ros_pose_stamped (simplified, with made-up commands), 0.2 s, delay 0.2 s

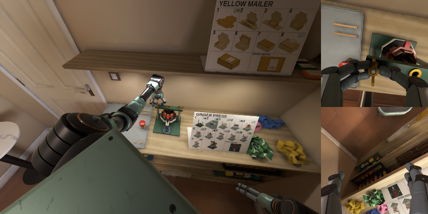R 421 -269 1036, 25 0 -97, 0 100 0, 126, tips 0 -75 146, 12 74 147, -12 74 147. L 545 463 1062, 0 0 -100, 65 -76 0, 13, tips 0 16 130, 12 -15 131, -12 -14 131. Base. Head 41 48. Camera 113 53 1705, 50 44 -74, 66 -75 0
right_pose: {position: {x: 0.4207, y: -0.2693, z: 1.0356}, orientation: {x: 0.001, y: 0.992, z: 0.000, w: 0.127}}
right_gripper: {position: 0.1261}
right_thumb: {thumb_x: 0.0000, thumb_y: -0.0749, thumb_z: 0.1456}
right_index: {index_x: 0.0115, index_y: 0.0736, index_z: 0.1467}
right_middle: {middle_x: -0.0115, middle_y: 0.0736, middle_z: 0.1467}
left_pose: {position: {x: 0.5451, y: 0.4632, z: 1.0618}, orientation: {x: -0.937, y: -0.348, z: 0.001, w: 0.000}}
left_gripper: {position: 0.0131}
left_thumb: {thumb_x: 0.0000, thumb_y: 0.0156, thumb_z: 0.1298}
left_index: {index_x: 0.0115, index_y: -0.0149, index_z: 0.1306}
left_middle: {middle_x: -0.0115, middle_y: -0.0143, middle_z: 0.1312}
base: {forward: 0.0000, left: 0.0000, turn_left: 0.000}
head: {pan: 0.723, tilt: 0.836}

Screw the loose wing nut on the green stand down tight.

right_pose: {position: {x: 0.4205, y: -0.2693, z: 1.0357}, orientation: {x: 0.000, y: 0.992, z: 0.000, w: 0.128}}
left_pose: {position: {x: 0.5447, y: 0.4634, z: 1.0619}, orientation: {x: -0.940, y: -0.342, z: 0.000, w: -0.001}}
left_gripper: {position: 0.0000}
left_thumb: {thumb_x: 0.0000, thumb_y: 0.0020, thumb_z: 0.1202}
left_index: {index_x: 0.0115, index_y: 0.0003, index_z: 0.1236}
left_middle: {middle_x: -0.0115, middle_y: 0.0010, middle_z: 0.1231}
head: {pan: 0.721, tilt: 0.837}
